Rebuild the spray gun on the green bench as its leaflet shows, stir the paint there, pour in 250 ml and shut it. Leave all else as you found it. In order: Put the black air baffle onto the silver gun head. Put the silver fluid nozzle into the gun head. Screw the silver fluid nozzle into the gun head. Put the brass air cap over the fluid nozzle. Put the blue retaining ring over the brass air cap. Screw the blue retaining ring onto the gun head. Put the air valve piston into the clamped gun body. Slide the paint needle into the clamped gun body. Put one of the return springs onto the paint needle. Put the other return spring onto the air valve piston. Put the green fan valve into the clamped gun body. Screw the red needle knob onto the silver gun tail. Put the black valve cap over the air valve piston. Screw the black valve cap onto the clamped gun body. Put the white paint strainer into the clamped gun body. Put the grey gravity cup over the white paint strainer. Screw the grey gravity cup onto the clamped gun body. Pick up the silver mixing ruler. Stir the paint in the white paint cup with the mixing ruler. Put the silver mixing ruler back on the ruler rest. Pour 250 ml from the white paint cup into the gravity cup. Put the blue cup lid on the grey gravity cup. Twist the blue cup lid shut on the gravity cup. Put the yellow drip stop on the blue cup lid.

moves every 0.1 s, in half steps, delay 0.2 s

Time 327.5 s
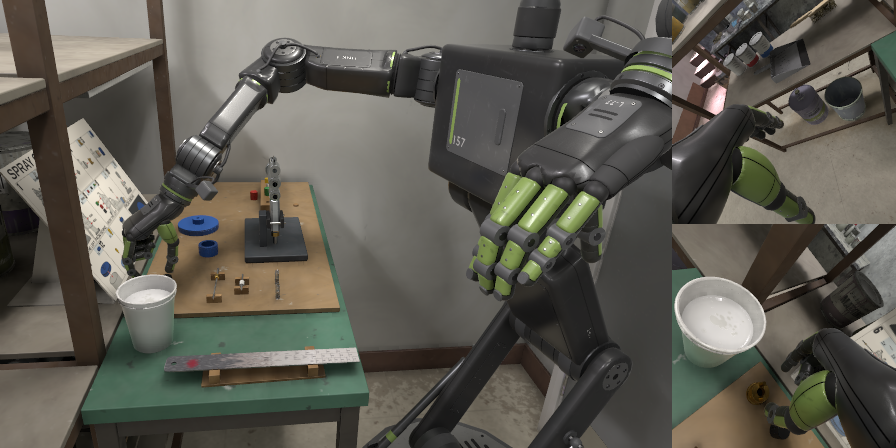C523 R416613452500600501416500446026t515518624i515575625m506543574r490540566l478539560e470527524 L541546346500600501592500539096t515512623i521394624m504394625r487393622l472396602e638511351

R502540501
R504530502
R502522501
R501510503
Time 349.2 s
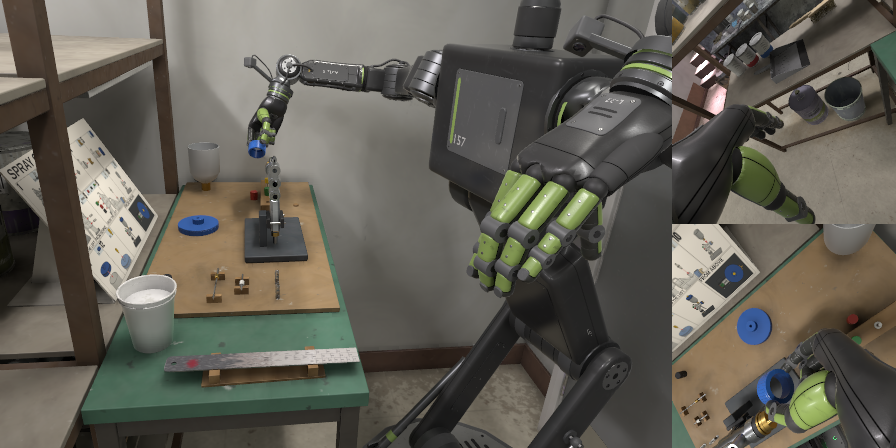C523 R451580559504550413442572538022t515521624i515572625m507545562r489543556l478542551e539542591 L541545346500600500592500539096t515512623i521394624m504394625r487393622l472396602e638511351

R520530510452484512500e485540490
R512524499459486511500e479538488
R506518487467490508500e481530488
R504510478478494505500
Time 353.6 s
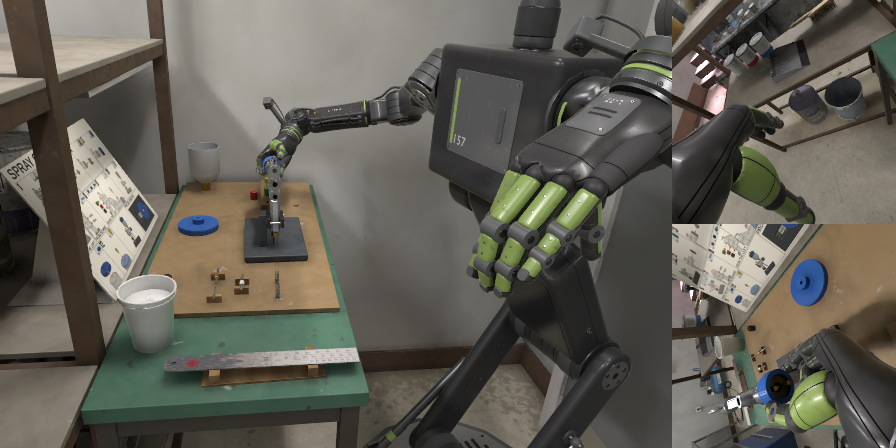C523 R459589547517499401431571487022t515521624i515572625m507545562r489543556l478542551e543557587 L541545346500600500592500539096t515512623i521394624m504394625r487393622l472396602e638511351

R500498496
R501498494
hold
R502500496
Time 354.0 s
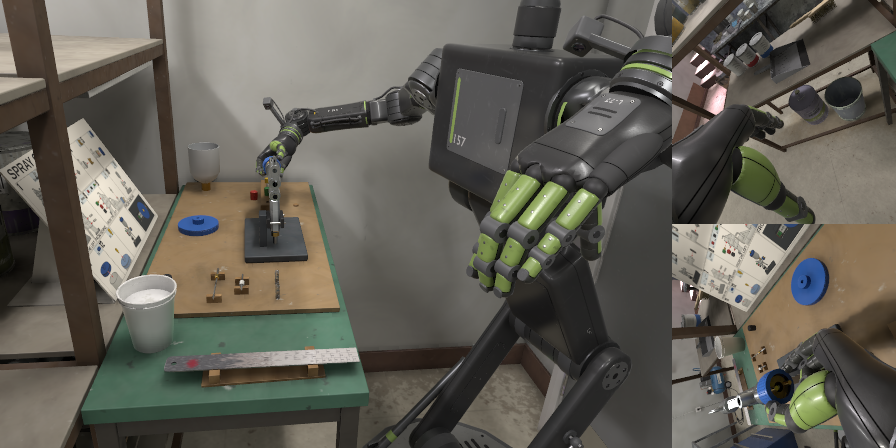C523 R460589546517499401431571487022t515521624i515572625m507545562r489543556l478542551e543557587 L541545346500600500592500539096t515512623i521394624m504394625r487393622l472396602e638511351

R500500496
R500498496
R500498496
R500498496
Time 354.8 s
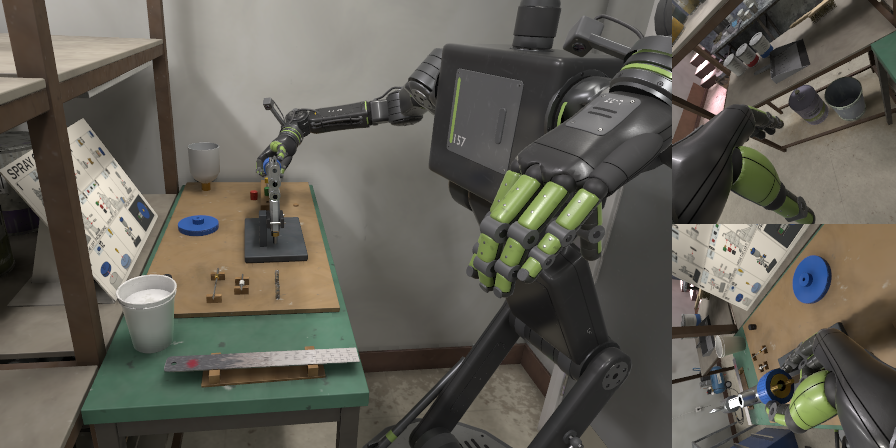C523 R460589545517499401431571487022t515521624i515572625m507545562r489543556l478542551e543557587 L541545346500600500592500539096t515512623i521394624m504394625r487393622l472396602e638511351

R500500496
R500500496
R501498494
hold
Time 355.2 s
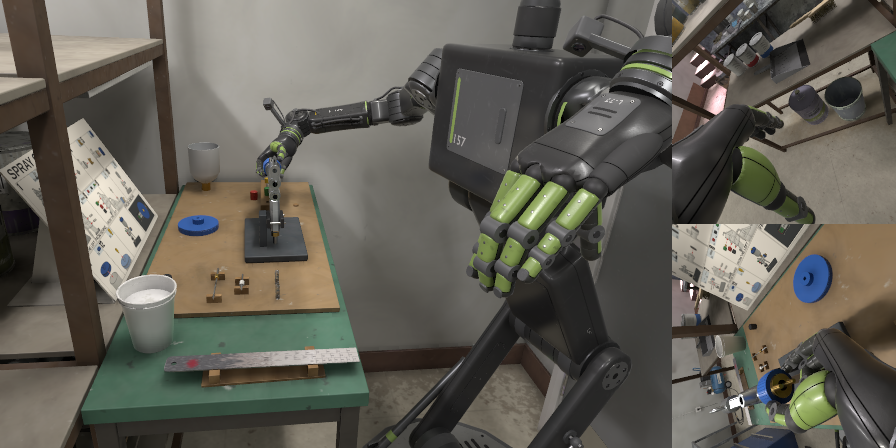C523 R460589544517499401431571487022t514521624i515572625m507545562r489543556l478542551e544557587 L541545346500600500592500539096t515512623i521394624m504394625r487393622l472396602e638511351

R500498496
R499498497
hold
hold
hold
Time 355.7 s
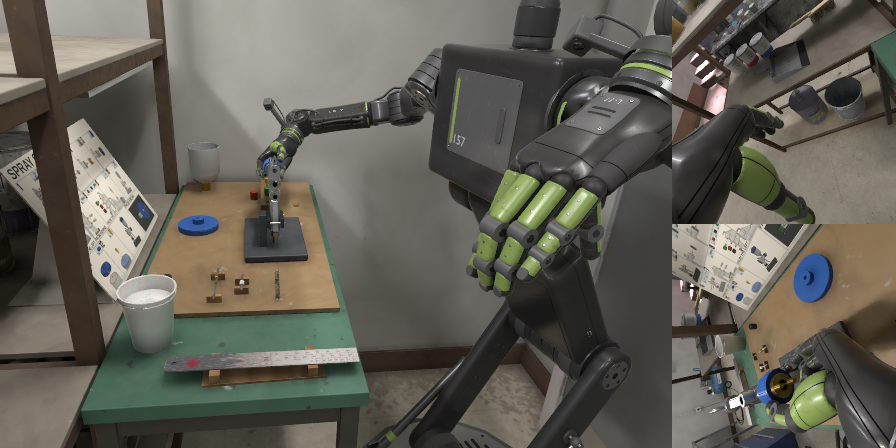C523 R460589544517499401431571487022t514521624i514572625m507545562r489543556l478542551e544557587 L541545346500600500592500539096t515512623i521394624m504394625r487393622l472396602e638511351

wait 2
R501498498501500494500
R501498498504500482500
R499498497505500471500
R499500497504498469500
R499500497504498473500
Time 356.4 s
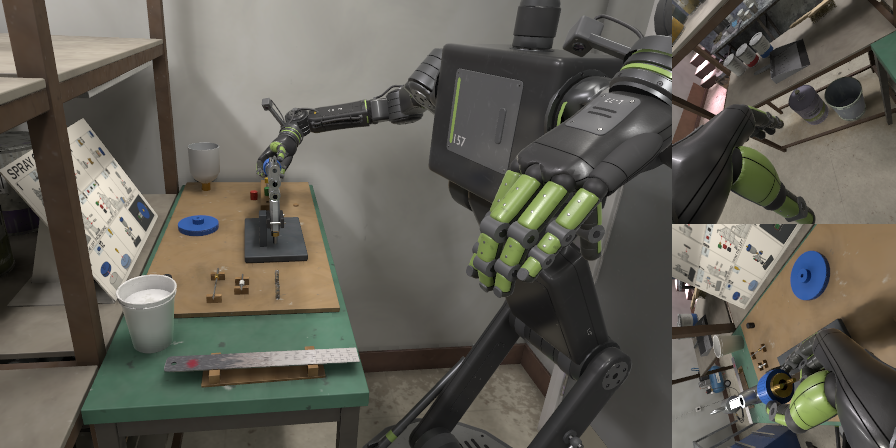C523 R460589544516499401433573488022t514521624i515572625m507545562r489543556l478542551e543556588 L541545346500600500592500539096t515512623i521394624m504394625r487393622l472396602e638511351

R500498500
R499498502502500496500
R499498502
R498498504
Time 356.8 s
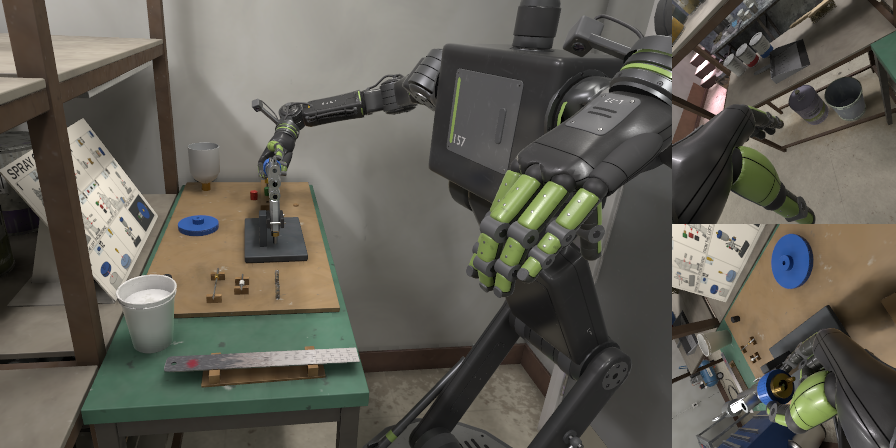C523 R460589544517499401449585490022t513521624i515571625m507545562r489543556l478542551e539550589 L541545346500600500592500539096t515512623i521394624m504394625r487393622l472396602e638511351

R500500504
R499500506
hold
R500500500t504520495i503479494
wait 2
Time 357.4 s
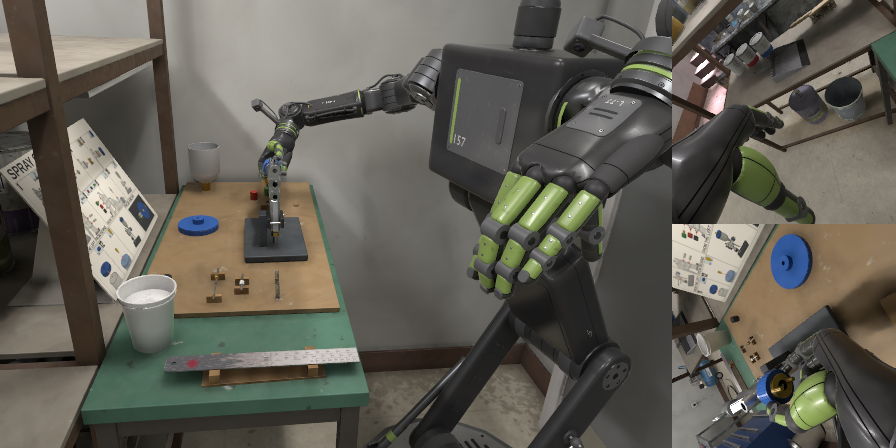C523 R460589544517499401449586490022t514521624i515572625m507545562r489543556l478542551e539550589 L541546346500600501592500539096t515512623i521394624m504394625r487393622l472396602e638511351

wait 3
Rt500504499i500496499m500500501r500500501l500500501
Rt500496500i500504500m500500502r500499502l500499502
Rt498496500i502504500m500500503r500499502
Rt492498500i509502500r500500502l501499502
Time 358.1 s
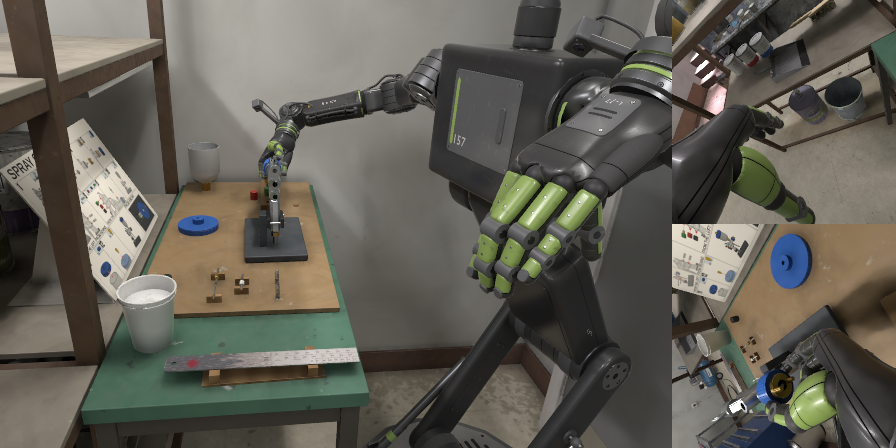C523 R460589544517499401449586491023t515521624i515572625m507545563r489542556l478542551e539550589 L541546346500600500592500539096t515512623i521394624m504394625r487393622l472396602e638511351

Rt485503500i515497500m500500502r500500502
R499498497t482507500i517493500m500499502r500500502l501500502
Rt487509500i511492500
Rt496509500i503492499m500500502r500500501
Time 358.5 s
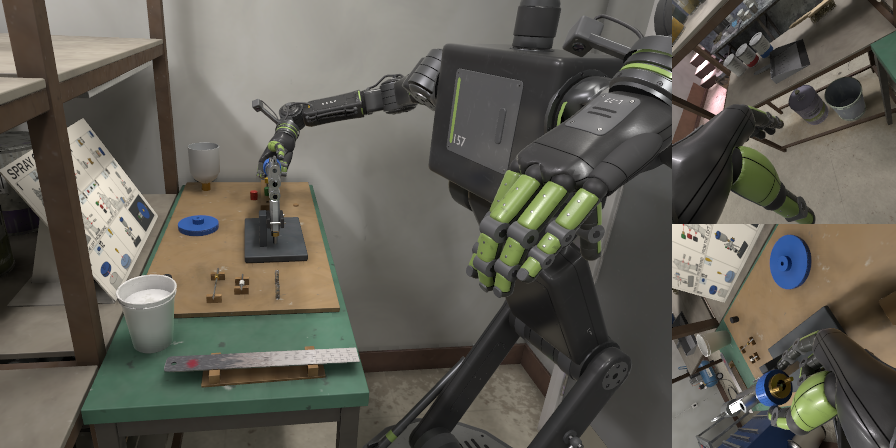C523 R460589545517499401449586491027t507518624i524574625m507545566r490542559l478540554e539550589 L541545346500600500592500539096t515512623i521394624m504394625r487393622l472396602e638511351

Rt505511500i496490499
Rt508511500i494489498r500500501
Rt509507500i494492498l500500501
Rt509506500i494493498
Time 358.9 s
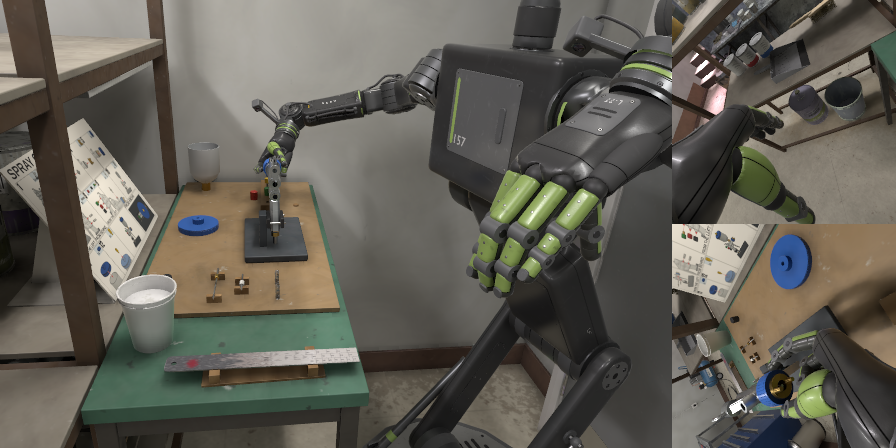C523 R460589544517499401449586491012t496528624i534565625m507544568r490542561l479541555e539550589 L541545346500600500592500539096t515512623i521394624m504394625r487393622l472396602e638511351

Rt511505500i493494498m500500501
Rt512505499i492494498
Rt513506499i491494498
Rt514507498i491493497
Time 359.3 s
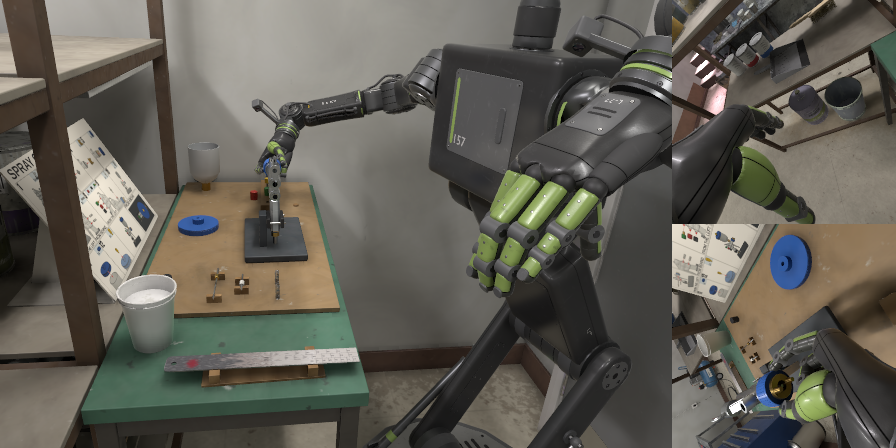C523 R460589544517499401449586491014t499526624i531566626m507544568r490542562l478541556e539550589 L541545346500600500592500539096t515512623i521394624m504394625r487393622l472396602e638511351

Rt513508498i491492497
Rt512510498i492491498r500500501
Rt510511498i496490498
Rt505500500i498501500
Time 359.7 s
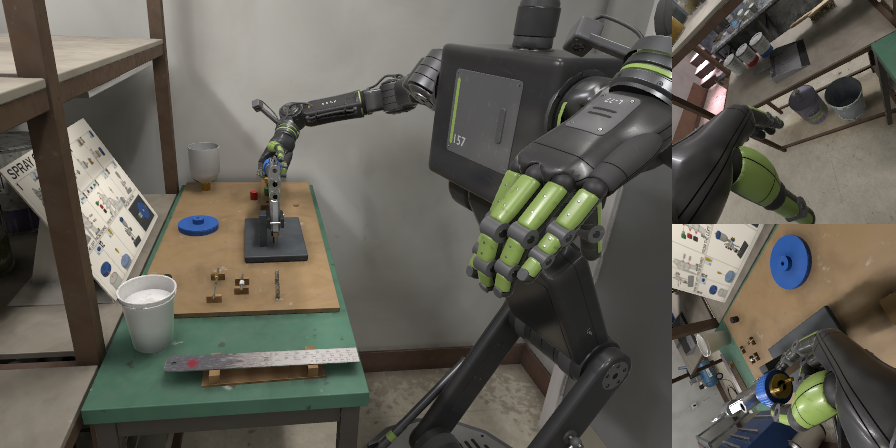C523 R460589544517499401449586491021t509521624i520571625m507544569r490542562l478541556e539550589 L541545346500600500592500539096t515512623i521394624m504394625r487393622l472396602e638511351

Rt503497500i499504500
Rt501496500i499504500
Rt495497500i505502500
Rt486501500i513499500
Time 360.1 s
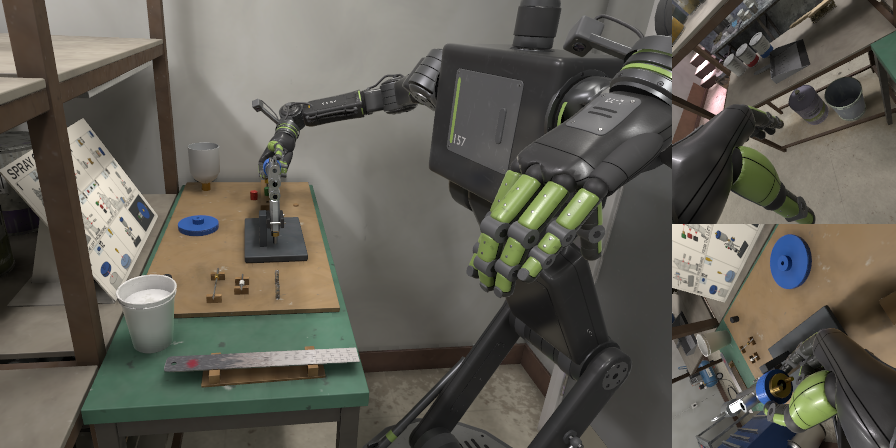C523 R460589544517499401449586491025t516519625i514574625m507544569r490542562l478541556e539550589 L541545346500600500592500539096t515512623i521394624m504394625r487393622l472396602e638511351

Rt480506500i518494500
Rt482509500i516492500
Rt492509499i508491499
Rt502511500i499490499
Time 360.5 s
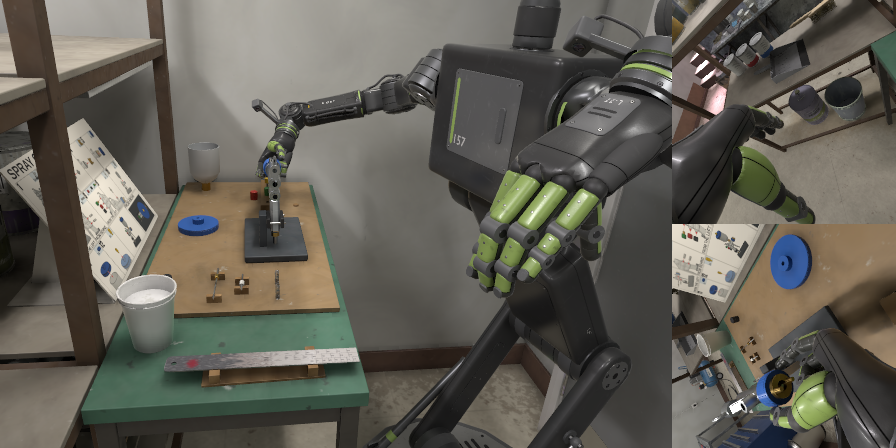C523 R460589544517499401449586491025t503518625i527574626m507544569r490542562l478541556e539550589 L541545346500600500592500539096t515512623i521394624m504394625r487393622l472396602e638511351

Rt508512499i494489498
Rt510508500i494491498
Rt509507500i494492498
Rt510506500i493493498
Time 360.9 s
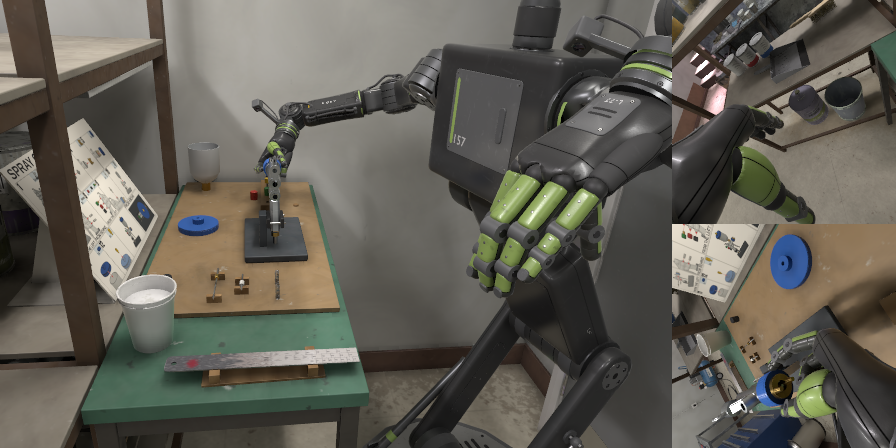C523 R460589544517499401449586491012t496528625i534565625m507544569r490542562l478541556e539550589 L541545346500600500592500539096t515512623i521394624m504394625r487393622l472396602e638511351

Rt511506499i492494497
Rt513506499i491494498
Rt514507498i491493497
Rt514508498i491492498
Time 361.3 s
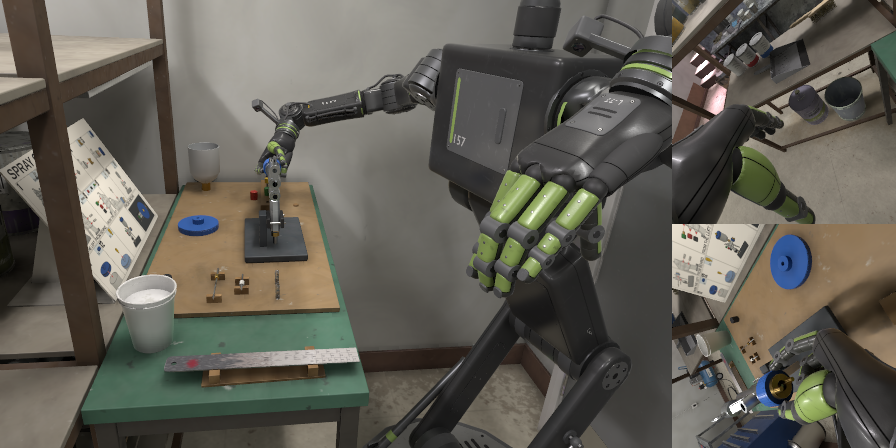C523 R460589544517499401449586491015t500525624i530567625m507544569r490542562l478541556e539550589 L541545346500600500592500539096t515512623i521394624m504394625r487393622l472396602e638511351

Rt513509498i492491498
Rt511511498i494490498
Rt506500500i496500500
Rt504498500i498502500
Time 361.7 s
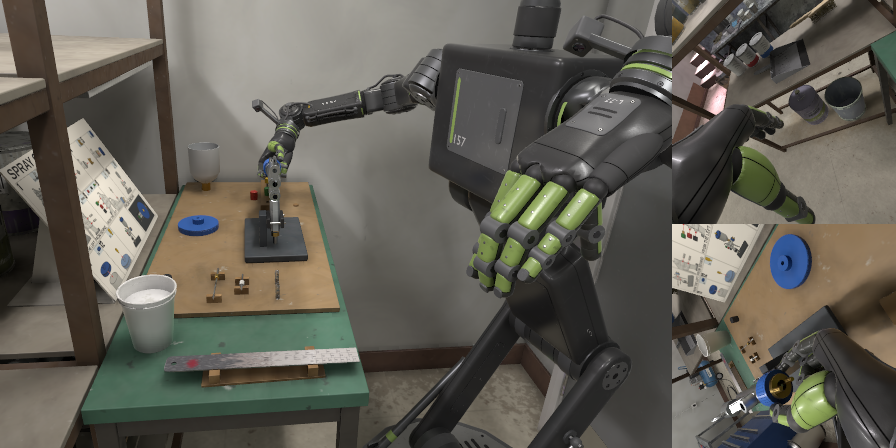C523 R460589544517499401449586491022t510521624i518572626m507544569r490542562l478541556e539550589 L541545346500600500592500539096t515512623i521394624m504394625r487393622l472396602e638511351

Rt502496500i499504500
Rt498497500i502503500
Rt490499500i510500500
Rt482504500i517496500
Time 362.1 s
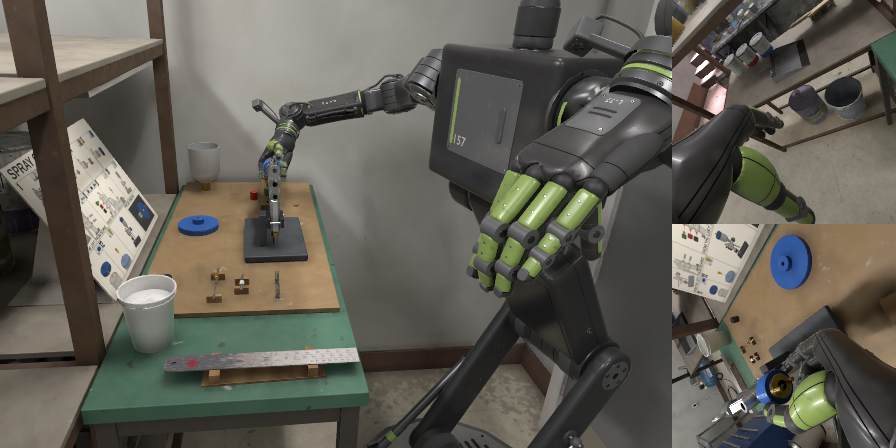C523 R460589544517499401449586491026t516518624i514575626m507544569r490542562l478541556e539550589 L541545346500600500592500539096t515512623i521394624m504394625r487393622l472396602e638511351

Rt481508500i518492500
Rt488510499i511491499
Rt498511500i502491499
Rt506512499i496490498
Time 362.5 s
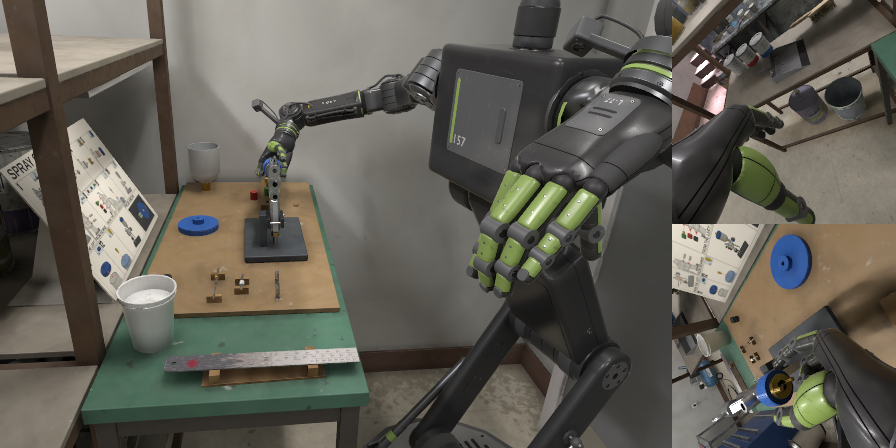C523 R460589544517499401449586491024t499519625i531572626m507544569r490542562l478541556e539550589 L541545346500600500592500539096t515512623i521394624m504394625r487393622l472396602e638511351

Rt508511499i494490498
Rt509507500i494492498
Rt510506500i494493498
Rt511505500i493494498
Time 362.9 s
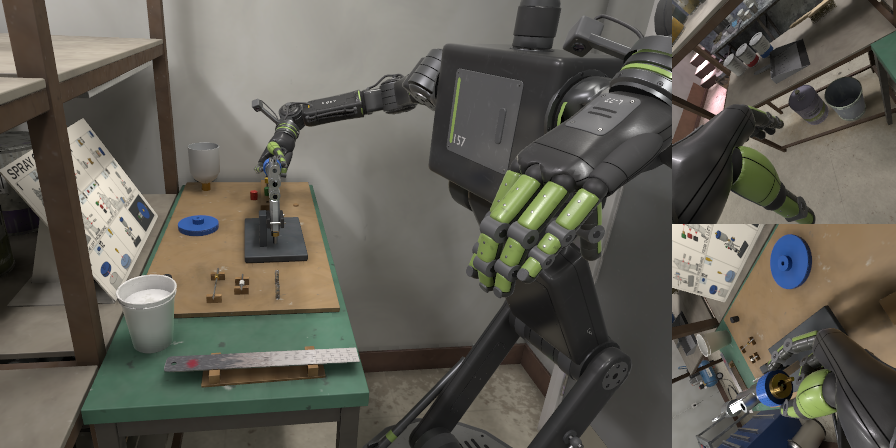C523 R460589544517499401449586491011t496528624i533565625m507544569r490542562l478541556e539550589 L541545346500600500592500539096t515512623i521394624m504394625r487393622l472396602e638511351

Rt512505499i491494498
Rt513506499i490494498
Rt514507498i491493497
Rt514509498i492492498
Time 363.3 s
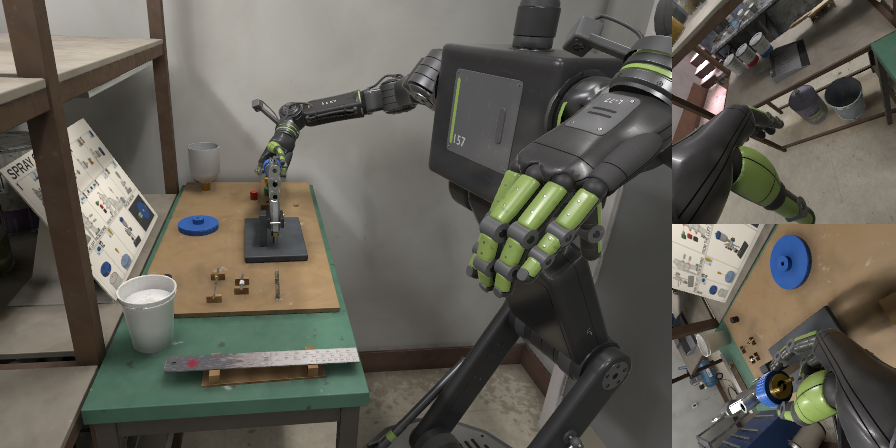C523 R460589544517499401449586491016t501524624i528568626m507544569r490542562l478541556e539550589 L541545346500600500592500539096t515512623i521394624m504394625r487393622l472396602e638511351

Rt512510498i494491498
Rt509511498i496490498
Rt504499500i497501500
Rt502496500i498504500
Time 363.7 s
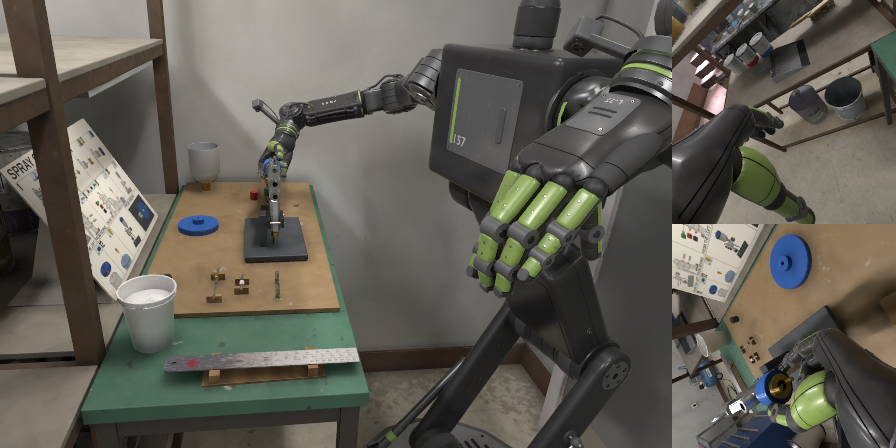C523 R460589544517499401449586491023t513520625i517572626m507544569r490542562l478541556e539550589 L541545346500600500592500539096t515512623i521394624m504394625r487393622l472396602e638511351

Rt500496500i500504500
Rt493498500i506502500
Rt485502500i515498500
Rt481507500i519493500
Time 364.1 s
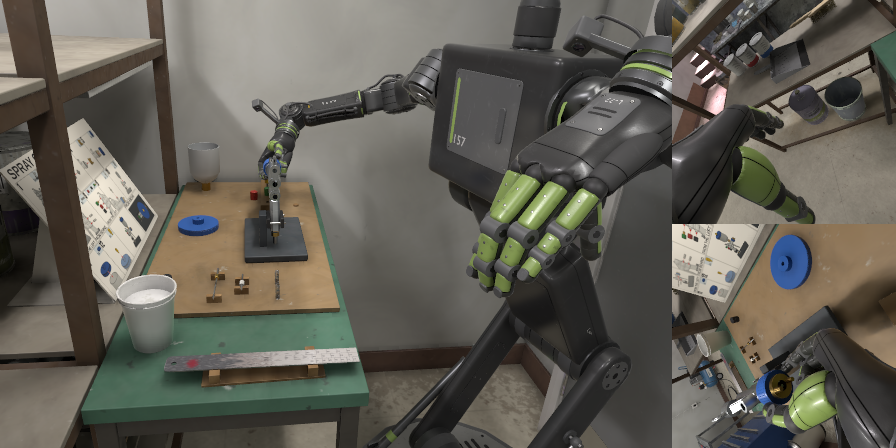C523 R460589544517499401449586491028t517517625i514575625m507544569r490542562l478541556e539550589 L541545346500600500592500539096t515512623i521394624m504394625r487393622l472396602e638511351

Rt485510499i515491499
Rt494510499i506491499
Rt502511500i497490499
Rt507511500i493489499
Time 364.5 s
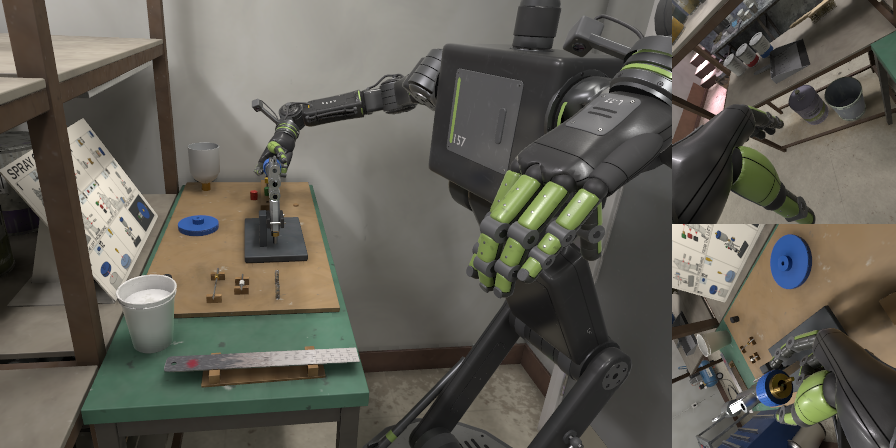C523 R460589544517499401449586491023t499520625i531571626m507544569r490542562l478541556e539550589 L541545346500600500592500539096t515512623i521394624m504394625r487393622l472396602e638511351

Rt509507500i494492498
Rt509506500i494493498
Rt510506500i493494498
Rt511506499i492494498
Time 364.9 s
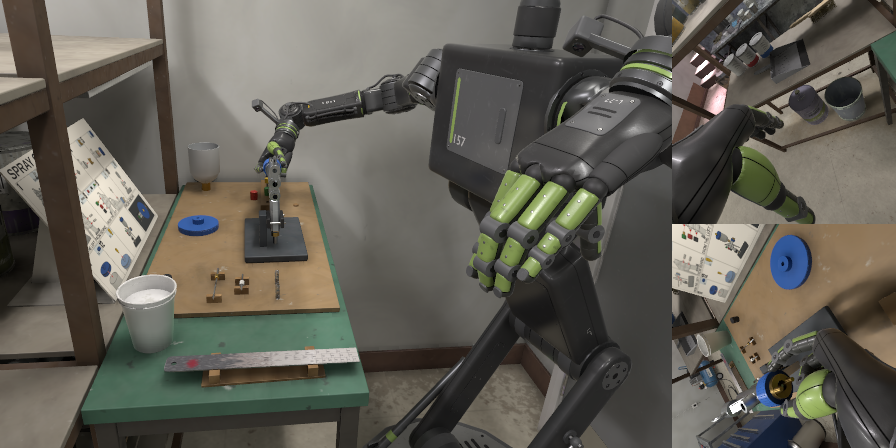C523 R460589544517499401449586491011t497528624i533564626m507544569r490542562l478541556e539550589 L541545346500600500592500539096t515512623i521394624m504394625r487393622l472396602e638511351

Rt512506499i491494498
Rt513507498i491493497
Rt513508498i491492497
Rt512510498i492491498
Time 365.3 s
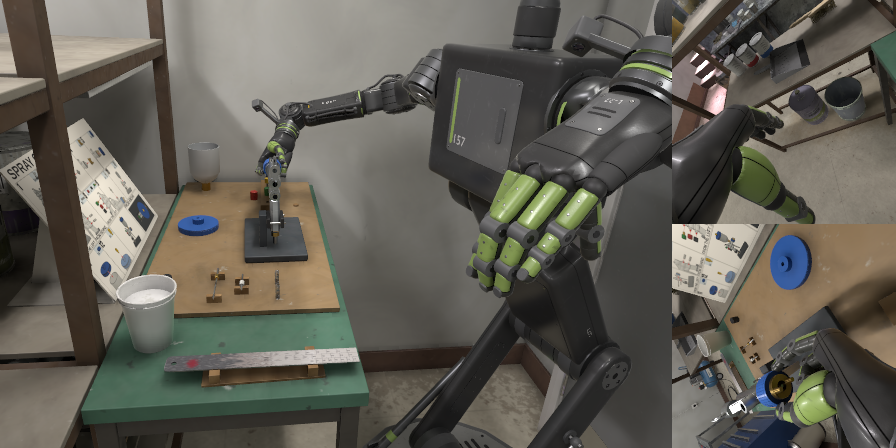C523 R460589544517499401449586491018t503523625i526569626m507544569r490542562l478541556e539550589 L541545346500600500592500539096t515512623i521394624m504394625r487393622l472396602e638511351

Rt510511498
Rt505500500i497501500
Rt502497500i499503500
Rt501496500i499504500
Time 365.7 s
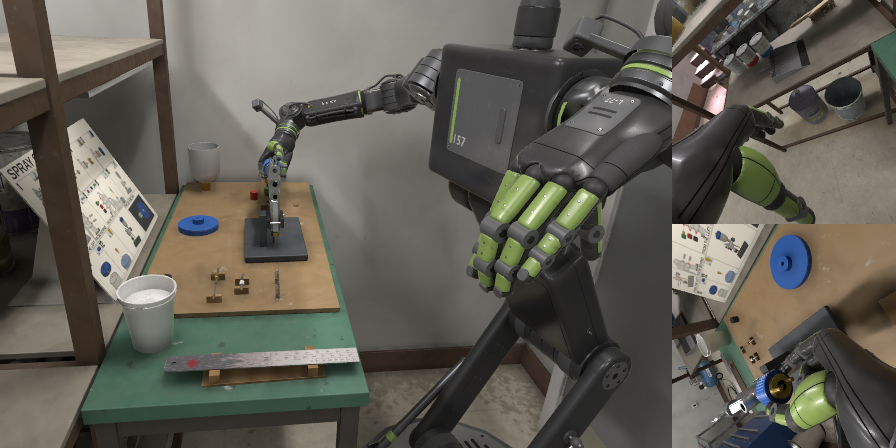C523 R460589544517499401449586491022t515520625i515571626m507544569r490542562l478541556e539550589 L541545346500600500592500539096t515512623i521394624m504394625r487393622l472396602e638511351

R499498497t496497500i503503500
Rt488500500i511500500
Rt481505499i518495499
Rt482509499i518492499
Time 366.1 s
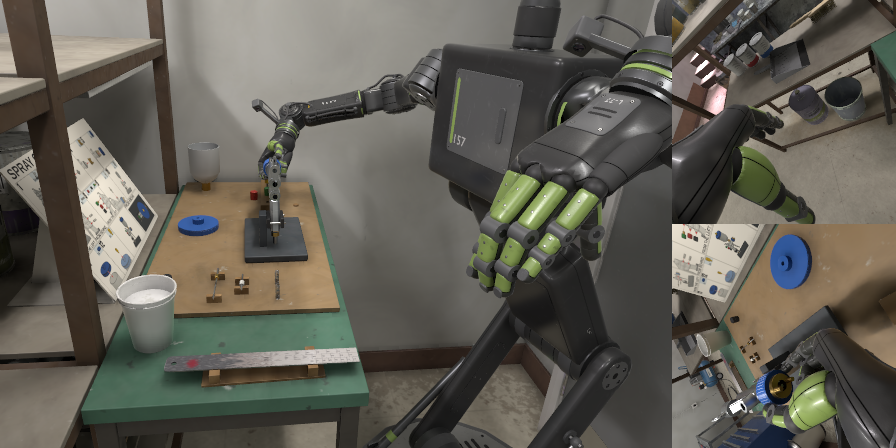C523 R460589544517499401449586491028t516517625i514575626m507544569r490542562l478541556e539550589 L541545346500600500592500539096t515512623i521394624m504394625r487393622l472396602e638511351

Rt490509500i510492500
Rt500510500i501491499
Rt506511500i494489499
Rt508511499i494490498
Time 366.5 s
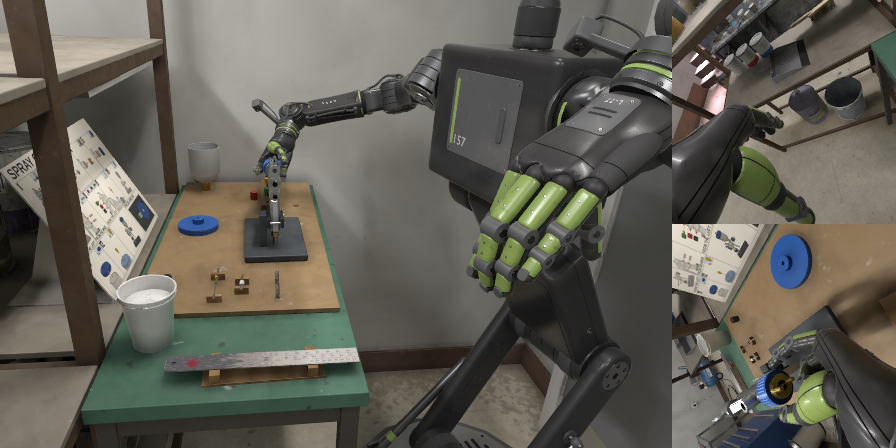C523 R460589544517499401449586491018t495524624i535568625m507544569r490542562l478541556e539550589 L541545346500600500592500539096t515512623i521394624m504394625r487393622l472396602e638511351

Rt509506500i494492498
Rt510505500i493493498
Rt511505500i492494498
Rt512506499i491494497
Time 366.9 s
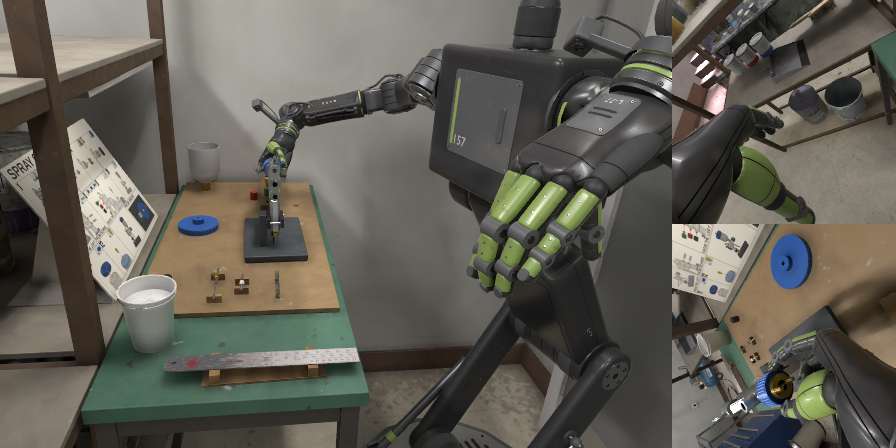C523 R460589544517499401449586491011t496528624i533564625m507544569r490542562l478541556e539550589 L541545346500600500592500539096t515512623i521394624m504394625r487393622l472396602e638511351

Rt513507498i491494497
Rt514508498i491493497
Rt513509498i492492498
Rt512510498i494490498
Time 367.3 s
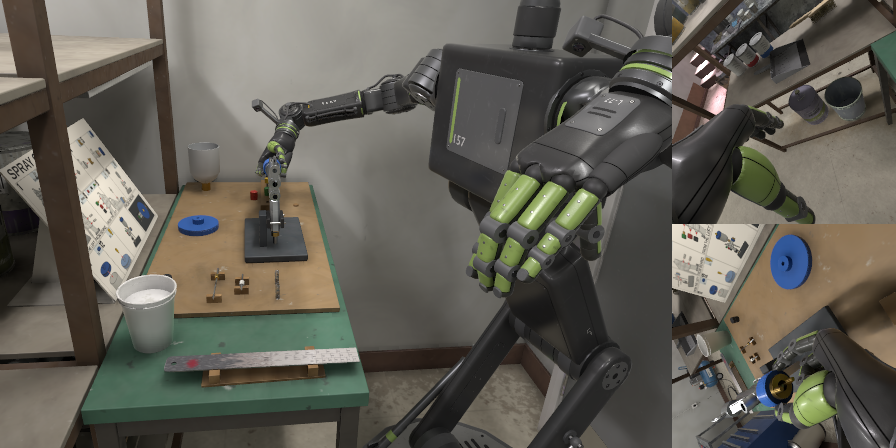C523 R460589544517499401449586491019t504523624i525569625m507544569r490542562l478541556e539550589 L541545346500600500592500539096t515512623i521394624m504394625r487393622l472396602e638511351

hold
Rt504498500i498502500
Rt502496500i499504500
Rt499496500i501504500
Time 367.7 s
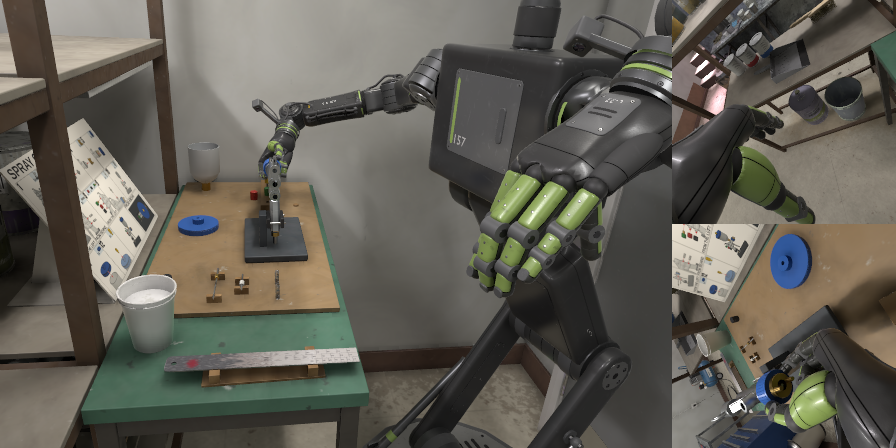C523 R460589544517499401449586491022t516521624i515572625m507544569r490542562l478541556e539550589 L541545346500600500592500539096t515512623i521394624m504394625r487393622l472396602e638511351

Rt491498500i508501500
Rt483503500i516497500
Rt480508500i518493500
Rt486509500i513492500
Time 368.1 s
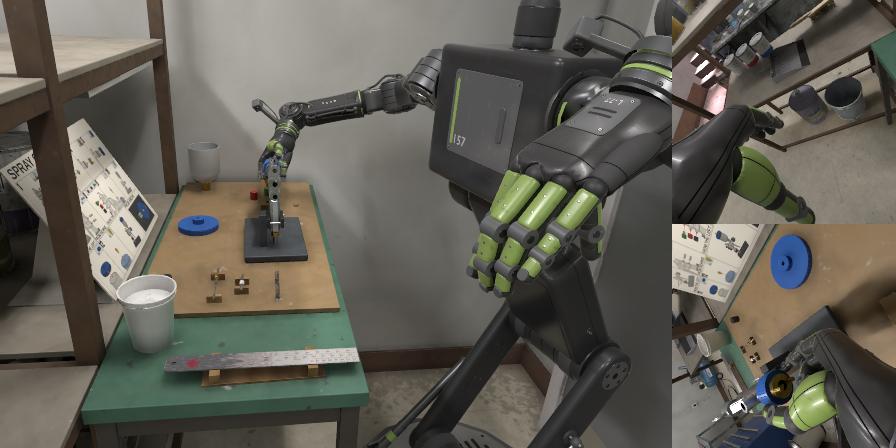C523 R460589544517499401449586491028t516517624i515576625m507544569r490542562l478541556e539550589 L541545346500600500592500539096t515512623i521394624m504394625r487393622l472396602e638511351

Rt496510499i504491499
Rt505511499i497490498
Rt508511499i494489498
Rt509507500i494492498
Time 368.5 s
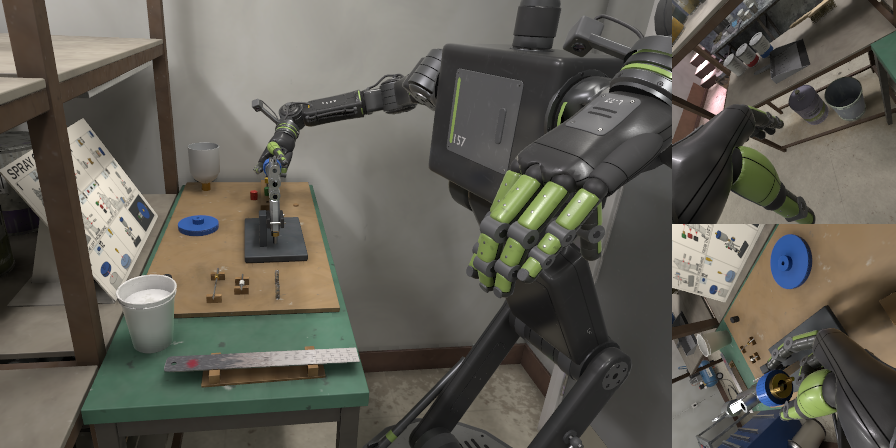C523 R460589544517499401449586491015t495526625i535567625m507544569r490542562l478541556e539550589 L541545346500600500592500539096t515512623i521394624m504394625r487393622l472396602e638511351

Rt509506500i494493498
Rt510506500i493494498
Rt512506499i492494498
Rt513506499i491494498
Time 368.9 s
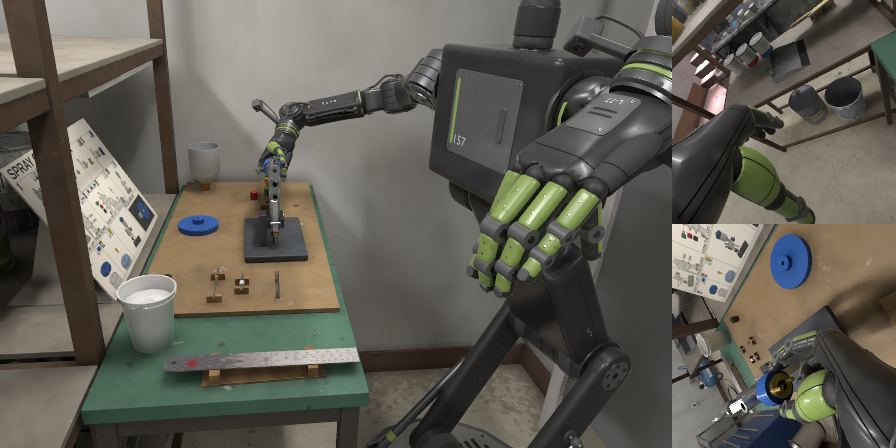C523 R460589544517499401449586491013t498527624i532565625m507544569r490542562l478541556e539550589 L541545346500600500592500539096t515512623i521394624m504394625r487393622l472396602e638511351

Rt514507499i490493498
Rt513509498i490492498
Rt512510498i492491498
Rt510511498
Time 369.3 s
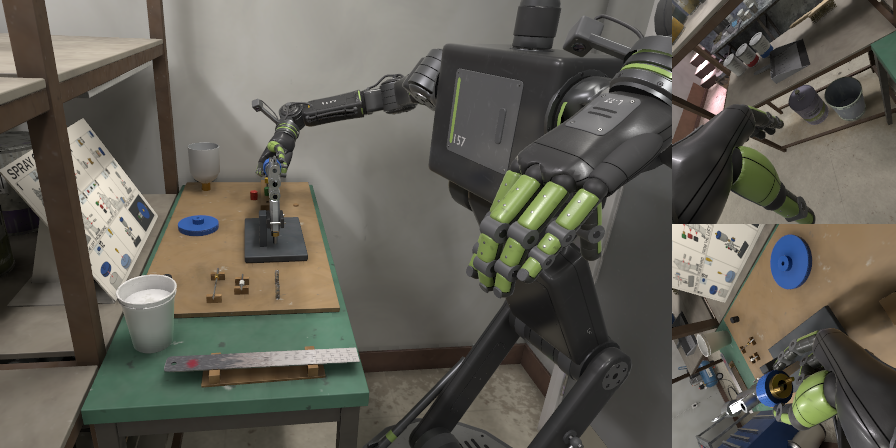C523 R460589544517499401449586491019t504522625i525570626m507544569r490542562l478541556e539550589 L541545346500600500592500539096t515512623i521394624m504394625r487393622l472396602e638511351

Rt505500500i498501500
Rt503497500i499503500
Rt501496499i499504499
Rt495498499i504502499
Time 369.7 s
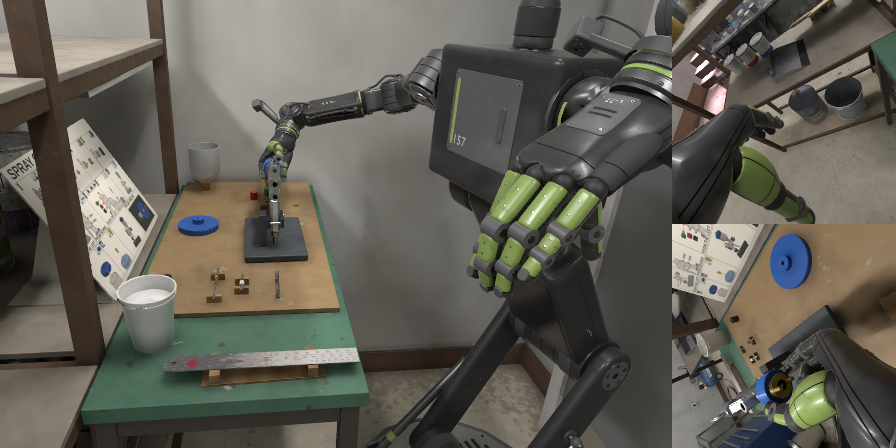C523 R460589544517499401449586491023t516520625i514572626m507544569r490542562l478541556e539550589 L541545346500600500592500539096t515512623i521394624m504394625r487393622l472396602e638511351

Rt486501500i513499500
Rt481506500i519494500
Rt483508500i517492500
Rt492509500i508491500
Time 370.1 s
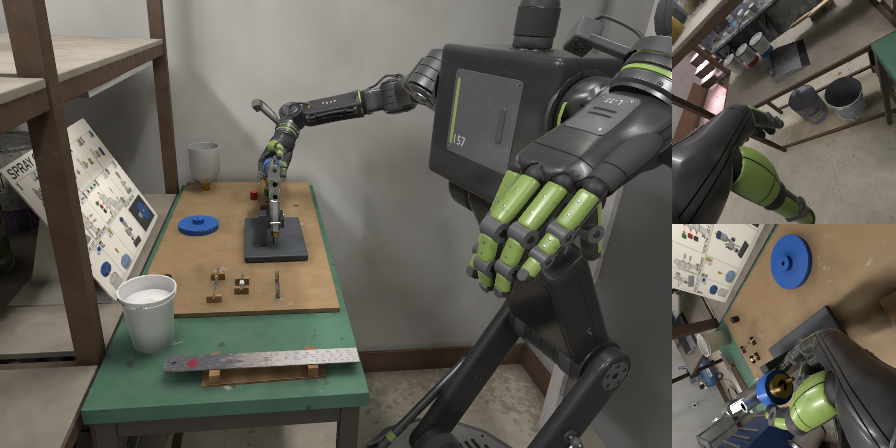C523 R460589544517499401449586491028t510517624i519575625m507544569r490542562l478541556e539550589 L541545346500600500592500539096t515512623i521394624m504394625r487393622l472396602e638511351

Rt501511500i498490499
Rt507512499i493489498
Rt509508500
Rt509506500i495493498
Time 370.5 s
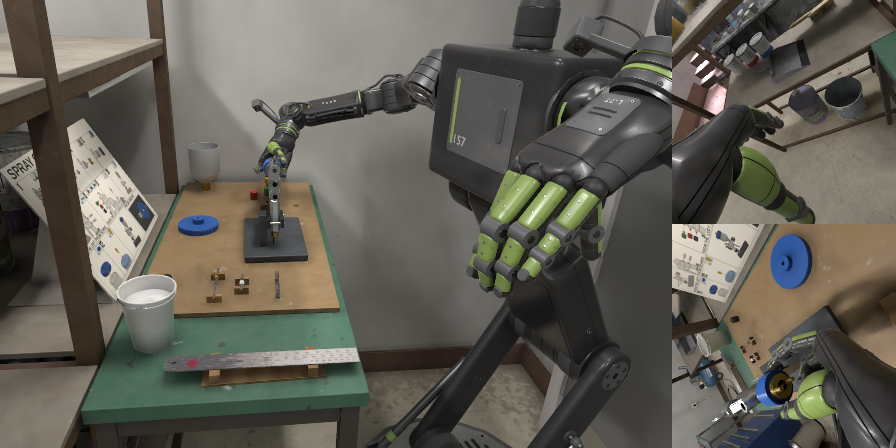C523 R460589544517499401449586491013t496527625i534565625m507544569r490542562l478541556e539550589 L541545346500600500592500539096t515512623i521394624m504394625r487393622l472396602e638511351

Rt510506500i494493498
Rt511505499i492494498
Rt512506499i491494498
Rt513507498i490494497
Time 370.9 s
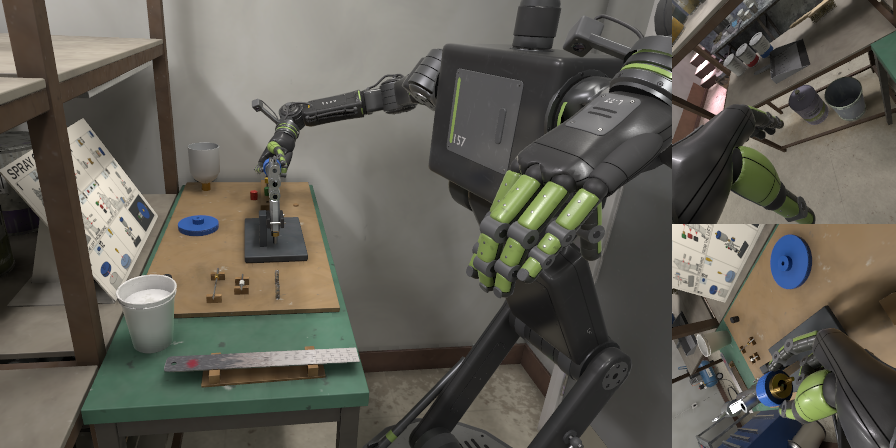C523 R460589544517499401449586491013t499527624i532566625m507544569r490542562l478541556e539550589 L541545346500600500592500539096t515512623i521394624m504394625r487393622l472396602e638511351

R501498498t513508498i491493497
Rt513509498i492491498
Rt511511498i495490498
Rt505500500i496500500
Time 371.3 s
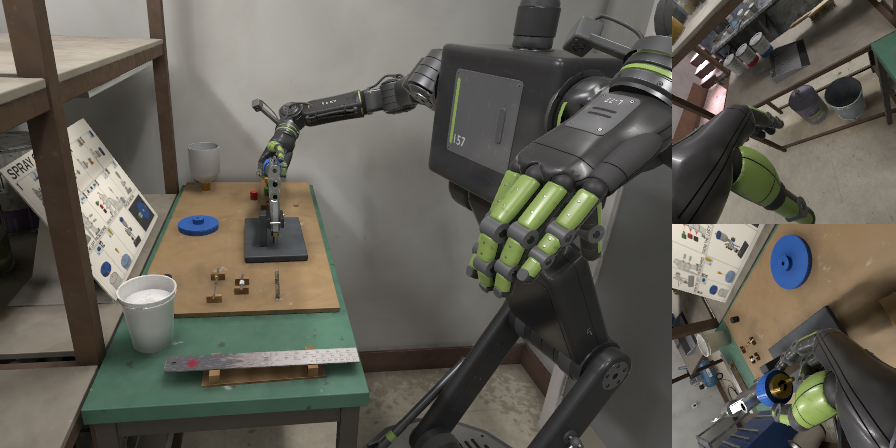C523 R460589544517499401449586491020t507522624i522570625m507544569r490542562l478541556e539550589 L541545346500600500592500539096t515512623i521394624m504394625r487393622l472396602e638511351

Rt503498500i499502500
Rt501496500i499504500
Rt498497500i502503500
Rt489499500i509501500
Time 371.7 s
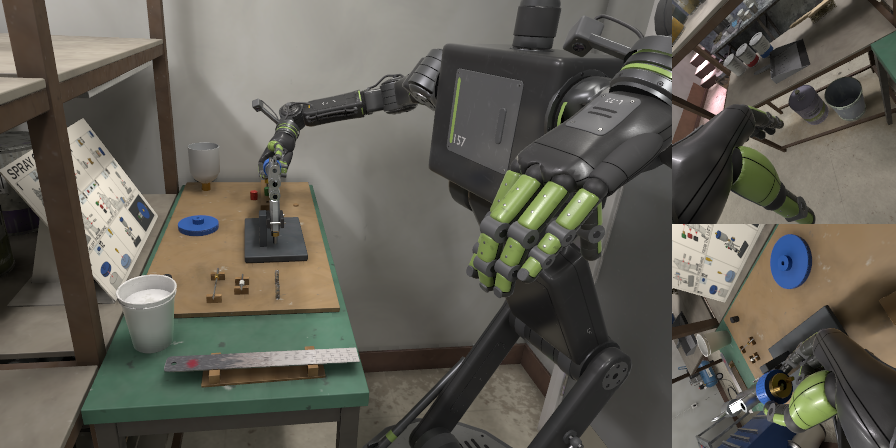C523 R460589544517499401449586491024t516519625i514573625m507544569r490542562l478541556e539550589 L541545346500600500592500539096t515512623i521394624m504394625r487393622l472396602e638511351

Rt482504500i517496500
Rt481508500i518492500
Rt488509499i511491499
Rt498510499i502491499
